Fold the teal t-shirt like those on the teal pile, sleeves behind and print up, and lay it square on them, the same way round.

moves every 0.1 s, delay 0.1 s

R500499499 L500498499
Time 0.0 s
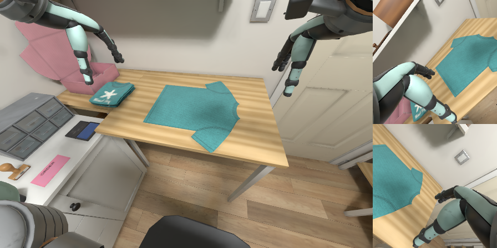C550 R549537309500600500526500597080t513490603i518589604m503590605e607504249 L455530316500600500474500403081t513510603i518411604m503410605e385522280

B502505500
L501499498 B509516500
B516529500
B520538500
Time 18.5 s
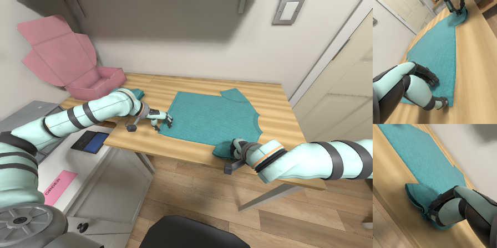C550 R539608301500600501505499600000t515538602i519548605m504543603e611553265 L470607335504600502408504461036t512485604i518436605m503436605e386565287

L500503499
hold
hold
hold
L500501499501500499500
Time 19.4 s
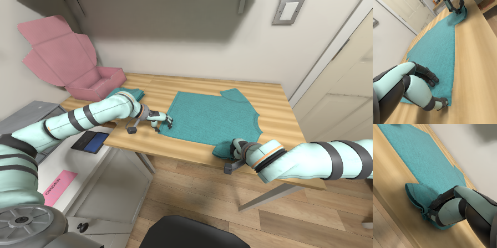C550 R539608301500600501505499600000t515538602i519548605m504543603e611553265 L470608335506600503408506461037t512485604i518436605m503436605e385566287

hold
Lt501501501
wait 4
L501502499t501500500i500501500
Lt501494499i500504499m500502499
L502502500t501487498i500509499m500505499
Lt503476494i500514497m500508498
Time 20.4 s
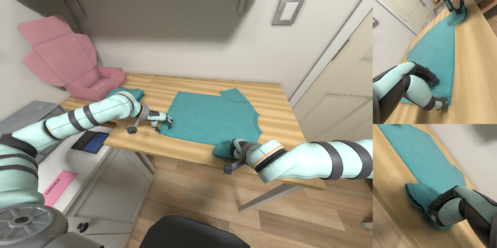C550 R539608301500600501505499600000t515538602i519548605m504543603e612553265 L471608335505600503408506461029t512481604i518440605m503438605e385567287

L502501500t504468488i499520494m500511497
L503500500i499516494m500511497
L503500500t501489496i500509497m500507499
L502500500t501493498i500508498
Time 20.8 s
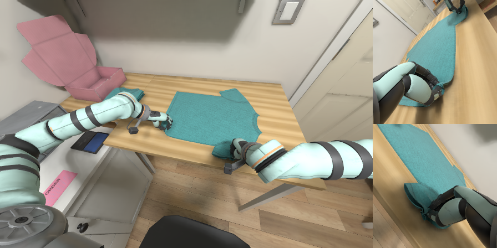C550 R539608301500600501505499600000t515538602i519548605m504543603e611553265 L472609336506600503408507461000t514462599i517450603m503450602e386568287

L502500500t500495499i500508498
L502501500t500496499i500507498m500501501
L502502500t500496499i500507498m500501501
L503502501m500501501
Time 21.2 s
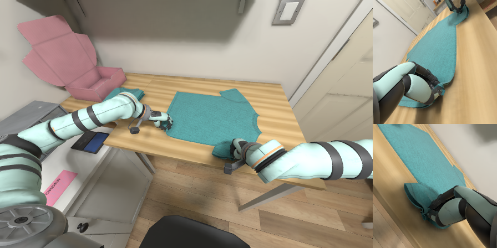C550 R539608301500600501505499600000t515538602i519548605m504543603e612553265 L472609336506600503408507461000t514463600i518451603m503452603e387568288

Lt500493498i499508498m500502500
L502502500t502485493i499513495m500504498
L502503500t502481491i499516494m500506498
L502503500t503478488i500518492m501506498
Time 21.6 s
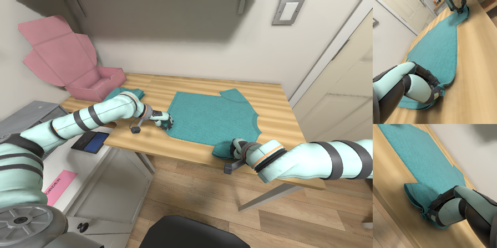C550 R539608301500600501505499600000t515538602i519548605m504543603e612553265 L474609337507600503408507461000t513463601i516452604m503454603e387569289

Lt504477487i500519491m501506498
L501502501t504476486i501520490m501507497
hold
Lt503475486i499521490
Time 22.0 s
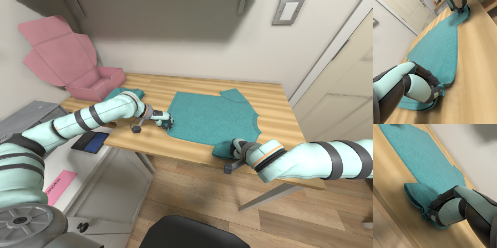C550 R539608301500600501505499600000t515538602i519548605m504543603e612553265 L474609337507600503408507461000t514463601i518452604m504456603e388569289

L500503499m500507497
hold
L500503499t503475485i498522489
Lt503474485m500507496
L500502499
hold
Lm500508496
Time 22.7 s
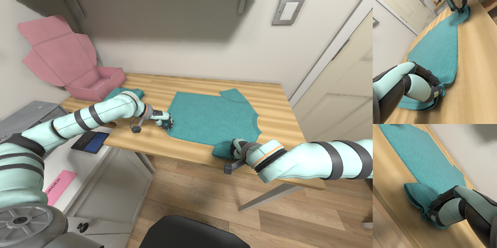C550 R539608301500600501505499600000t515538602i519548605m504543603e611553265 L474609337507600503408507461000t514462602i518452605m504457603e387569289

L501503499t503474484
Li498523489
L500503499
hold
Lt503473484
R500500500
R501496503499500500500 L500501501499500501500i499523488
R502491506498500500500 L500499502497500501500m500508496
R503488508498500501500 L501497503496500501500
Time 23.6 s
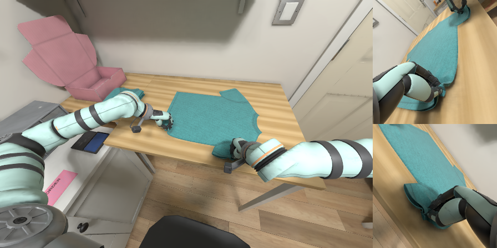C550 R540607302500600500505500600000t515538602i519548605m504543603e612551265 L474608337506600502408506461000t514462602i517452605m504457603e388568289

R502486509497500501500 L501495503496500501500i499524488
R503485509497500501500 L501494503496500501500
R503485510497500501500 L501494503496500502500t504472483
R504486512497500501500 L502493503495500502500
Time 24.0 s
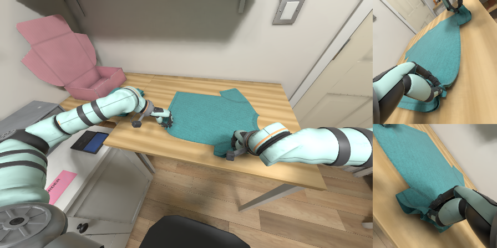C550 R541601307498600494505506600000t515538602i519548605m504543603e612547264 L474607338504600494408501461000t514462602i517452605m502459603e390567292

R504485513497500501500 L502493504494500502500i499525487
R504485513496500501500 L502494505494500502500
R504486514496500501500 L502494505494500501500
R504487515497500501500 L501494505494500501500
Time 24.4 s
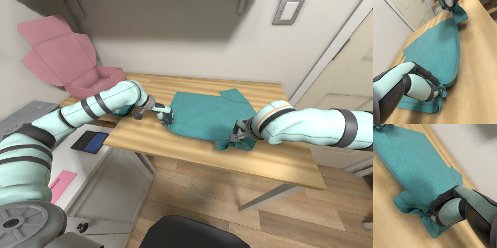C550 R542596312497599489505511599000t515538602i519548605m504543603e611543264 L475605340502599486408496461000t514462603i517452606m502459603e394565296

R504488515496500501500 L502494504494500502500
R504489515496500501500 L502494505494499502500
R505490516496500502500 L502495505493499502500
R505492516496500502500 L502496505493500502500
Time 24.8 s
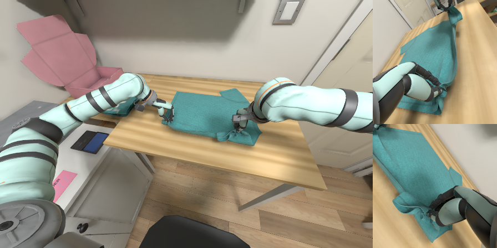C550 R544591319495598482505518598000t515538602i519548605m504543603e610541266 L475603343500597476408490461000t514462603i517452606m502459603e398564300

R505494516496500501500 L502496506494500502500
R505495517496500501500 L502496506493500502500
R505496517496500501500 L502497505493500502500
R505498516496500501500 L502498505493500502500
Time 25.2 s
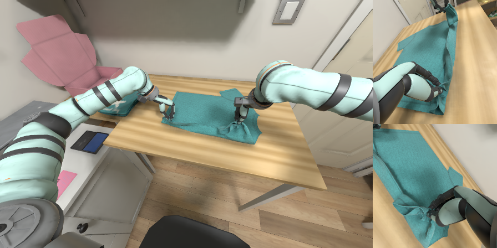C550 R546589327493597475504525597000t515538602i519548605m504543603e606541269 L476601345497594465409483463000t514462603i517452606m502459603e403563303

R505500516496500501500 L502498505493500502500
R504502516495500501500 L502499505494500503500
R504504515496501501500 L502500505494500502500
R505505515496501501500 L502500505493500502500
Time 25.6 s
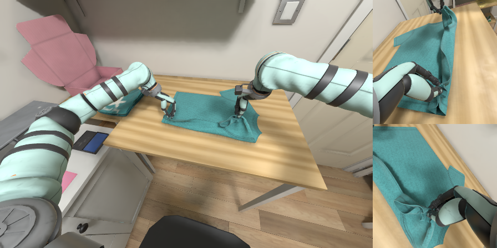C550 R548590335491594467504533594000t515538602i519548605m504543603e602543272 L476601348494589455409476466000t514462603i517452606m502459603e409562307

R505506515496500501500 L502501505494500502500
R504507514497500502500 L502501505494500502500
R504508514497500501500 L502501504494500502500
R504509513497500501500 L502501503495500502500
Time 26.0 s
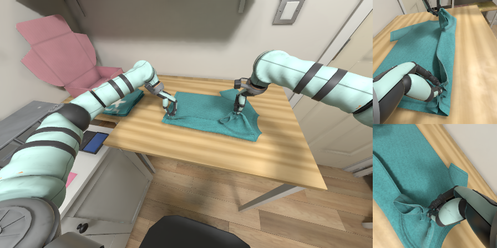C550 R549593342489592461503539592000t515538602i519548605m504543603e596546276 L477602350491583446410470468000t514462603i517452606m502459603e416562310

R503510512497500501500 L501502503495500502500
R503510511497500501500 L501502503495500502500
R504510510497500501500 L501502503495500501500
R504509509498500500500 L502501503496500501500
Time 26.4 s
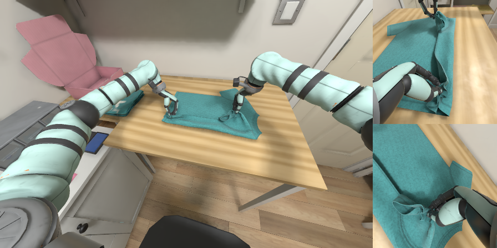C550 R551599348487588455502546589000t515538602i519548605m504543603e589549280 L477604352489578438411465472000t514462603i517452606m502459603e422562312

R503509509498500500500 L502502502497500501500
R502508508 L501502501497500501500
R501508506499500500500 L500501501497500501500
R501504502 L500500500
